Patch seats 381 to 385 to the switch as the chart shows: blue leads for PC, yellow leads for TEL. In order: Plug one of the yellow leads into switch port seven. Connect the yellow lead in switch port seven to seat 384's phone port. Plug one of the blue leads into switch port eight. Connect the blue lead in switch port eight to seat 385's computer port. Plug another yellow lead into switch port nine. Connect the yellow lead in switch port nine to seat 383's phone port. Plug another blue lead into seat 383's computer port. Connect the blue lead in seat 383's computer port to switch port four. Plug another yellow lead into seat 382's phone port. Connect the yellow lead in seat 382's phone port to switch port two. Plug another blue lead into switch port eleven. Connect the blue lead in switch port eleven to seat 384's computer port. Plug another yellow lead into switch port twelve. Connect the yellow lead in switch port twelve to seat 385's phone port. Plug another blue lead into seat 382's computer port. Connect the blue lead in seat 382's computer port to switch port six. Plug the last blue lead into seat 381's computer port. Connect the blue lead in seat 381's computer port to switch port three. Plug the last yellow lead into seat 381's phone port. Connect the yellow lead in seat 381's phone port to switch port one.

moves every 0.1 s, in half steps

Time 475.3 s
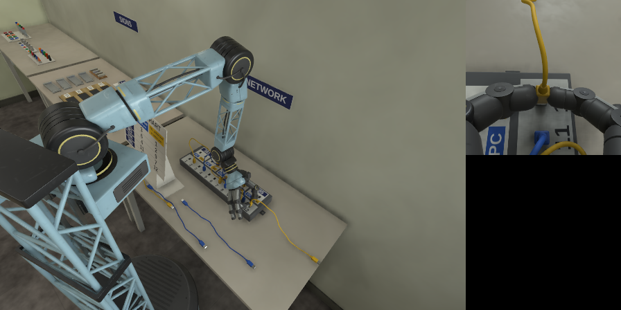C543 R539744426551565443428497431008t500482657i530595676m500514659r470595676e506585450

R501506498
R501508498
R501510498
R501510498
hold
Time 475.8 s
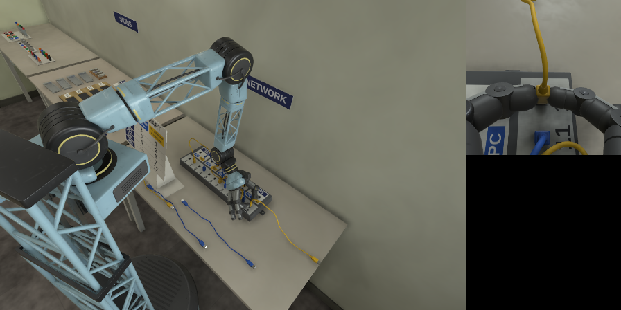C543 R539745426551565443428497431008t500482656i530595676m500514659r470595676e506585450

hold
R499506497t500514493i500502499m500478486r500503499
R499502497t500507497i500513493m500488493r500514493
Rt500499500i500525485m500501499r500521488
R501500498498500499500t500496501i500521487m500506501r500516490
R501490498497500498500t500495501i500516489m500506501r500516489
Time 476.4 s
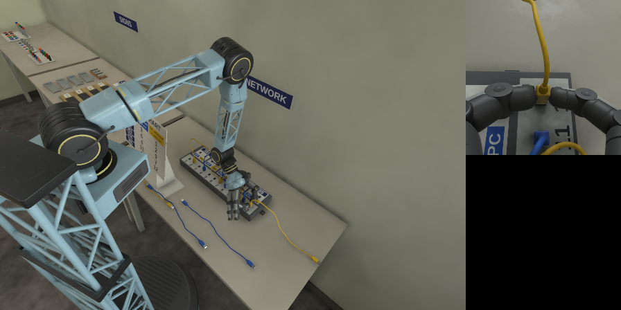C543 R539745425551564443428497431012t500481657i530616664m500516659r470612667e506585450

R501478498497500498500t500496502i500509492m500505501r500513490
R503472499495500497500t500498501i500506495m500502500
R504476498496500495500
R503488499i500504496
Rt500501500i500502498
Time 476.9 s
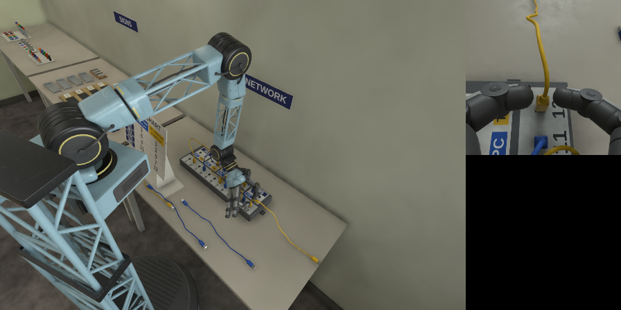C543 R539740425553561441428497431019t500477658i530623658m500520660r470625657e504582452

hold
R500500500i500503497
Rt500502500i500502498m500499500
Rt500505500m500495500
hold
Rt500504500m500495500
R501500498t500504500m500495500
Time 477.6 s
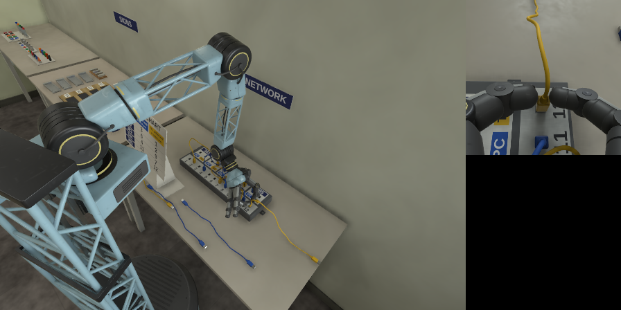C543 R539740425553561441428497431010t500483658i530621660m500516660r470625657e504582452

Rm500495500
Rt500504500m500495500
Rt500504499m500495500
Rt500499499m500498500
Rt500503498i500502498m500494497r500499501
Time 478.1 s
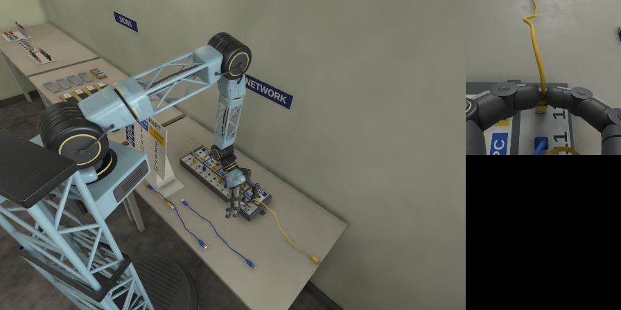C543 R540740425553561441428497431003t500485659i530621660m500511661r470625657e504582452

Rt500508495i500498501m500488493r500495504
Rt500512493i500495504m500483489r500491507
Ri500493506r500492507
Ri500494504r500492506
Ri500496503r500492506
